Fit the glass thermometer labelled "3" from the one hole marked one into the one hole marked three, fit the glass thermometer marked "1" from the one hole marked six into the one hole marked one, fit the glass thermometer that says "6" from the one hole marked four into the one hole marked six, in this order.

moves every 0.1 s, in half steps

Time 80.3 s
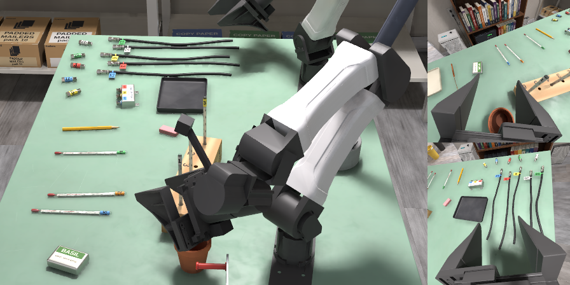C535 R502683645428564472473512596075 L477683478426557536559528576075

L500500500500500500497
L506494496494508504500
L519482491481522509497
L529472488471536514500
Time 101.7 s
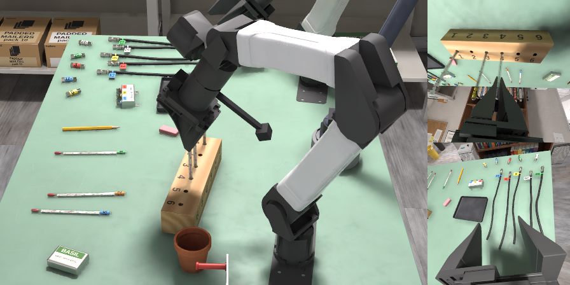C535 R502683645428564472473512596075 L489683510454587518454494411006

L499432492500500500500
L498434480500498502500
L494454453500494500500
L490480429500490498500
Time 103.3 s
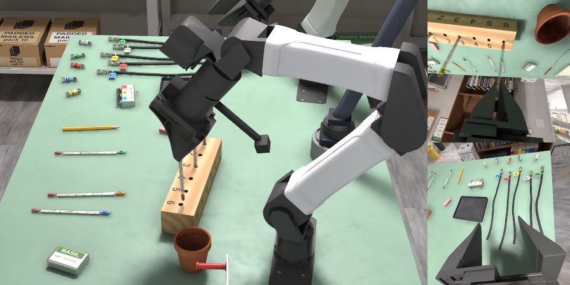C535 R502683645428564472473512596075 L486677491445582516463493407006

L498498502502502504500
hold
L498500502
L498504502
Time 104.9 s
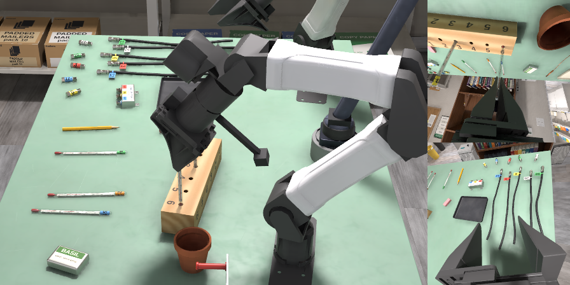C535 R502683645428564472473512596075 L485682491444581517463494407006

L500524500
L500530502
L500532502
L500526500
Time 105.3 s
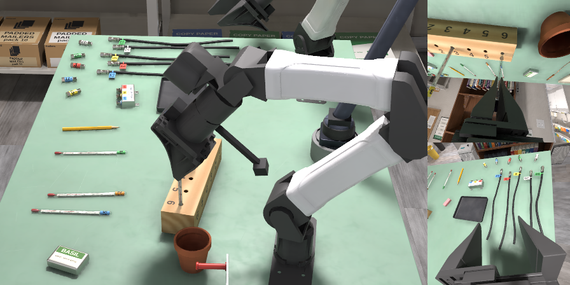C535 R502683645428564472473512596075 L486688491444581517462494408006

L500520500
L500512500
L500508500500500500520
L500506500
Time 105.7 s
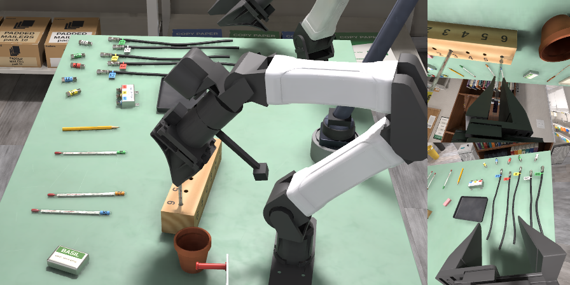C535 R502683645428564472473512596075 L486690491444581517462494408025

L500502498500500500500
hold
hold
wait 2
L519482493
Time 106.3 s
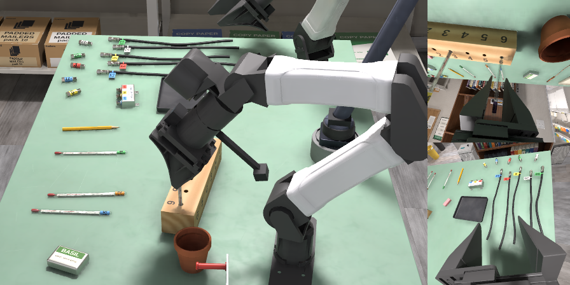C535 R502683645428564472473512596075 L486690491443581517463494407026

L537460487500502500506
L556438480
L560426479500500500520
L552416482
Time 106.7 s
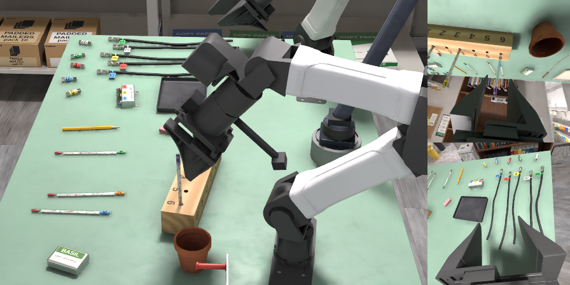C535 R502683645428564472473512596075 L494680488443580518462493408051

L537412485500500500509
L525426488
L517448491
L510470495
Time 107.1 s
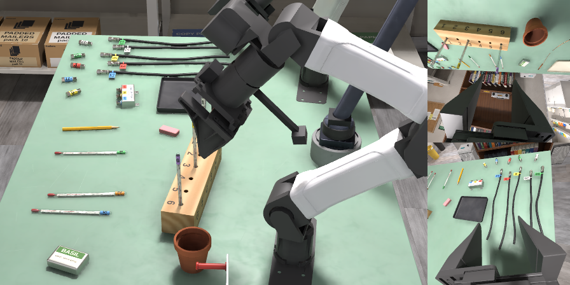C535 R502683645428564472473512596075 L499666486443580517463493407060

hold
hold
hold
hold
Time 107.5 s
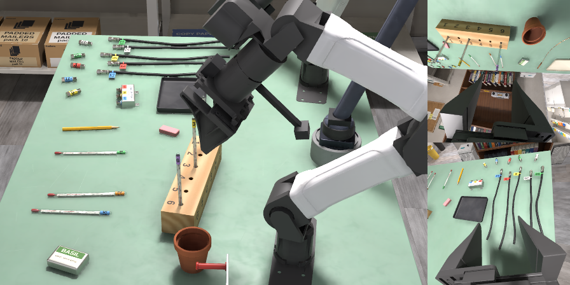C535 R502683645428564472473512596075 L499665486443580517463493407060

hold
hold
hold
hold
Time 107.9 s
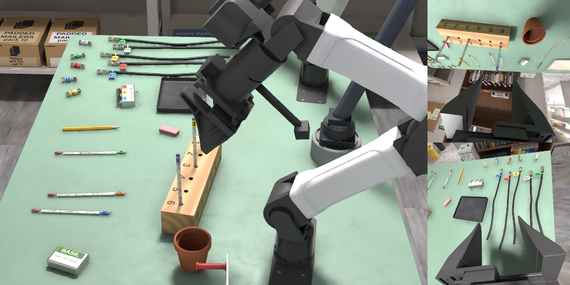C535 R502683645428564472473512596075 L499665486443580517463493407060

hold
hold
hold
hold
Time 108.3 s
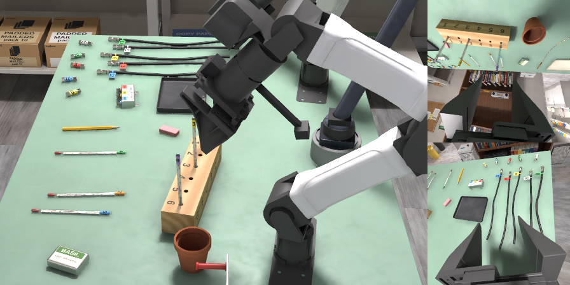C535 R502683645428564472473512596075 L499665486443580517463493407060

done
